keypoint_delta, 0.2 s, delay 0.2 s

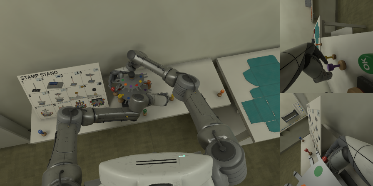R -153 1032 542, -26 55 -80, -88 21 43, 8, tips 16 34 134, 17 69 135, 7 48 68, -12 47 60. L 131 1075 512, 21 67 72, -96 1 27, 16, tips 15 -28 134, 16 -74 135, 7 -47 80, -11 -43 71. Base. Camera 1144, 0 90 44, 100 0 0

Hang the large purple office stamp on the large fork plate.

R513506503505500498497501502t500499500i500501500m500500500r500500500 L500509499508499499491499503t500494500i500508500m500500500r500500500 B500500500
